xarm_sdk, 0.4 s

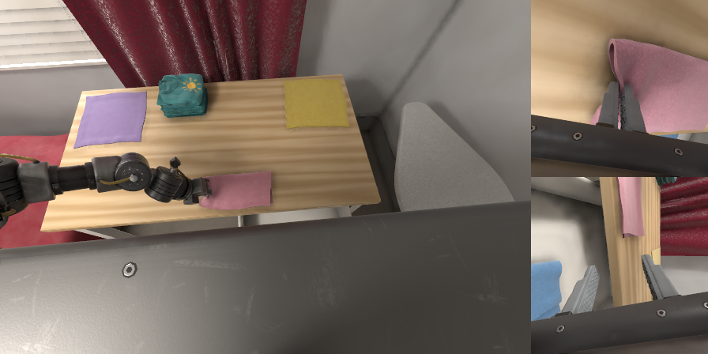R 212 -83 906, 89 22 -41, 39 14 91, 56. L 400 169 868, 21 -31 -93, 0 -95 32, 5. Base. Camera 108 -5 1616, 40 -4 -91, -9 -100 0
right.set_servo_cartesian([212.4, -82.9, 905.7, 114.1, 2.0, 104.7])
right.set_gripper_position(430)
left.set_servo_cartesian([399.8, 168.8, 867.5, 161.0, -11.3, 3.9])
left.set_gripper_position(42)
base.move(0.0, 0.0, 0.0)

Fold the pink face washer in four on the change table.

right.set_servo_cartesian([212.8, -83.3, 905.7, 114.2, 2.0, 104.7])
left.set_servo_cartesian([399.9, 163.6, 866.9, 160.9, -11.2, 3.9])
left.set_gripper_position(33)
base.move(0.1, 0.0, 0.0)
